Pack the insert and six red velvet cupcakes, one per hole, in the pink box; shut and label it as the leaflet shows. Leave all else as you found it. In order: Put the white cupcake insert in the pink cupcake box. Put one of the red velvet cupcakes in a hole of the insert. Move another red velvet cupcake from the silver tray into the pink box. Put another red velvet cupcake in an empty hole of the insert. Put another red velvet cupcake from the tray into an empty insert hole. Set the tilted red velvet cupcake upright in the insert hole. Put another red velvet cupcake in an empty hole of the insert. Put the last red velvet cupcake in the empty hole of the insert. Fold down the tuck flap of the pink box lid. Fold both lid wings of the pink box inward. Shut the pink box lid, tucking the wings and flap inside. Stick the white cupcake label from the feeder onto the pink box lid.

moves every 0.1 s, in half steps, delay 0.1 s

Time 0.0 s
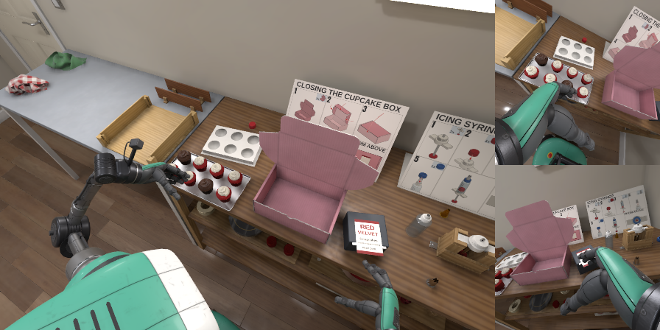C553 R557687292450559563572488568096t515488623i521606624m504606625r487607622l472604602e533731206 L440674360573562471501456410096t515512623i521394624m504394625r487393622l472396602e347694335

hold
R500494500 L498494499
R498480499e502478488 L498482499e501486498
R498464496501500498500e498458480 L497464498501500498500e502472497
R498450496e496442479 L498450496e499454494
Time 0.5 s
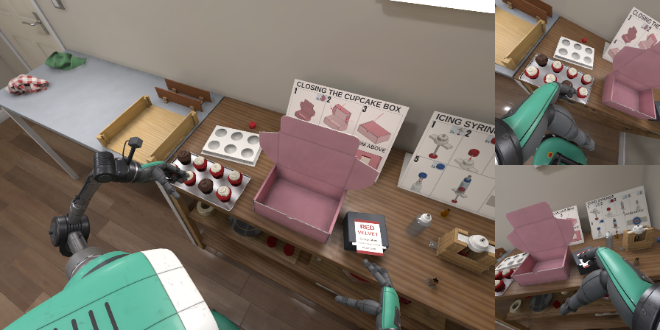C553 R557684293450559563572488568096t515488623i521606624m504606625r487607622l472604602e534730206 L440672360573562471501456410096t515512623i521394624m504394625r487393622l472396602e347693335

R498444496e501438483 L498444496e497442495
R498446499e500440484 L498446499e495440493
R500452500e498444486 L499450502e495446493
R502458501e497448488 L502458501e495450493
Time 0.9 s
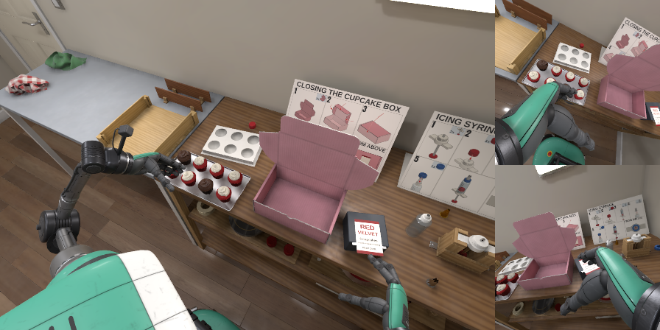C553 R556673292450559564572487568096t515488623i521606624m504606625r487607622l472604602e534717202 L439660360573562471501457410096t515512623i521394624m504394625r487393622l472396602e347682334

R502458501e496450489 L502458501e495452493
R500458500e496450489 L500458500e495452493
R500460500e495452491 L500458500e495454493
R500462500e495454491 L500462500e497456495
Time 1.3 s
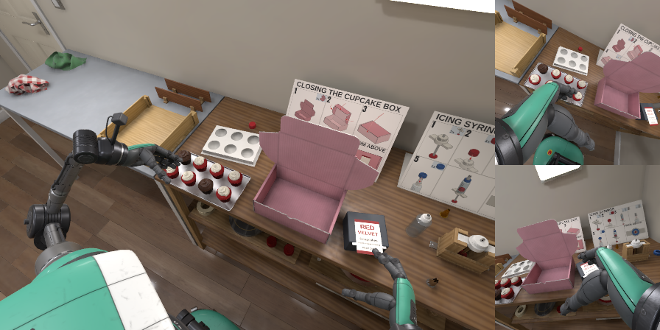C553 R556664292450559564572487568096t515488623i521606624m504606625r487607622l472604602e534706200 L439651360573562471501457410096t515512623i521394624m504394625r487393622l472396602e346672333

R502462501e496452489 L500462503e497456495
R502464501e496452489 L500464503e498458496
R502472501499500502500e492456488 L502470501e501466496
R502484501e492468488 L502484501499500502500e504480495
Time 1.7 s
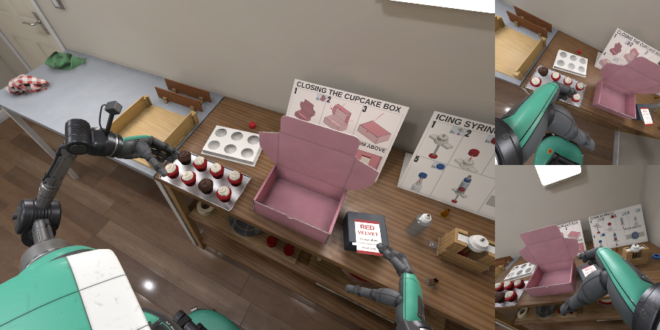C553 R556657292450559564572487568096t515488623i521606624m504606625r487607622l472604602e533697197 L440644360573562471501457410096t515512623i521394624m504394625r487393622l472396602e345662331

Re495484491
hold
hold
R500498500
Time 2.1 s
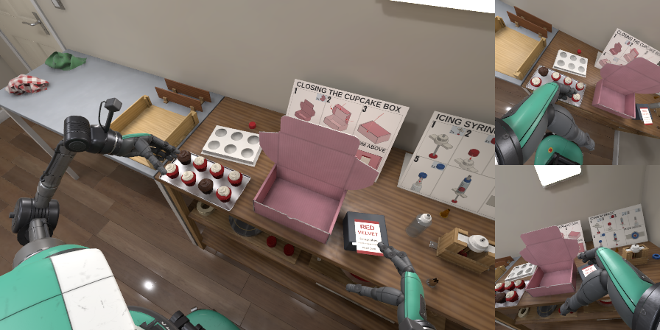C553 R557655292450559563572488568096t515488623i521606624m504606625r487607622l472604602e532692196 L440643360573562470501456410096t515512623i521394624m504394625r487393622l472396602e346660331

hold
B502499502
B509495506
B518490512
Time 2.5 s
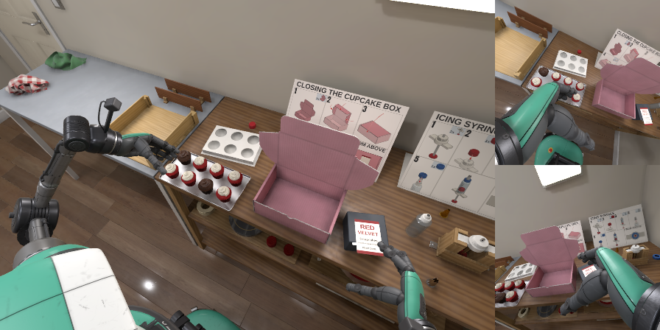C553 R557655293450559563572487569096t515488623i521606624m504606625r487607622l472604602e532693196 L439642360573562471501457410096t515512623i521394624m504394625r487393622l472396602e346660331

B527485519
B534481524
B539478527
B540478527
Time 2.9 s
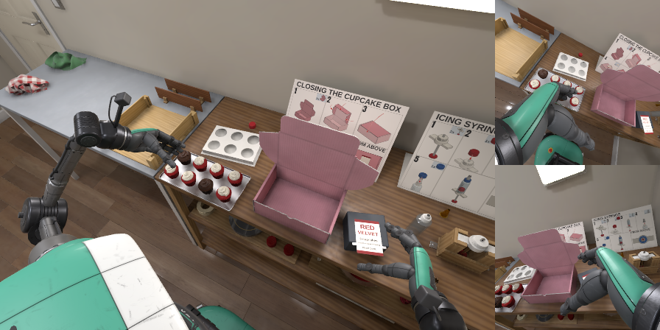C553 R564655303447559561568487572096t515488623i521606624m504606625r487607622l472604602e544693206 L444643365574562474505457410096t515512623i521394624m504394625r487393622l472396602e352660331

B538479527
B534481524
B528485520
B520489514
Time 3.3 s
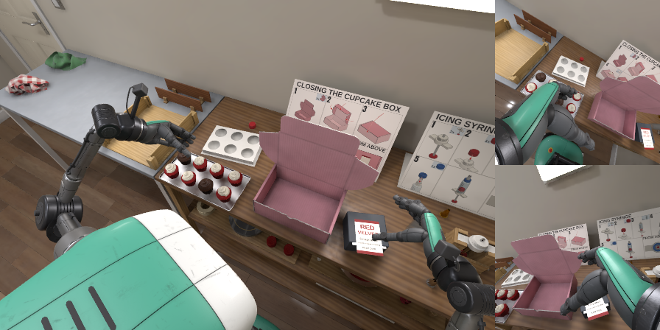C553 R577655323442559556562488577096t515488623i521606624m504606625r487607622l472604602e563692222 L452643375576562480513456411096t515512623i521394624m504394625r487393622l472396602e361660333

B510494507
hold
hold
hold
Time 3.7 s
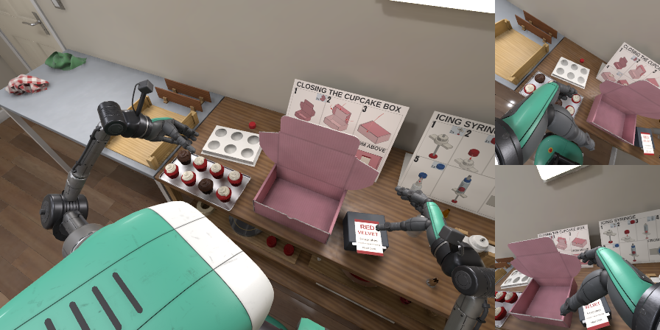C553 R580656327441559555561488579096t515488623i521606624m504606625r487607622l472604602e569692228 L454643377576562482515456411096t515512623i521394624m504394625r487393622l472396602e364660333

hold
hold
E506502
E527509
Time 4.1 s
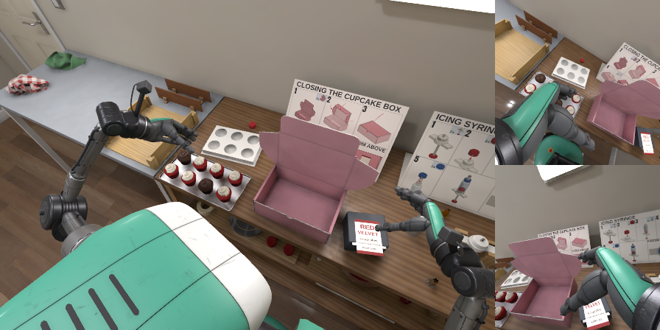C553 R579655327441559555561488579096t515488623i521606624m504606625r487607622l472604602e569692228 L453643377576562482515456411096t515512623i521394624m504394625r487393622l472396602e364660333

E558519
E587529
E601533
E593531
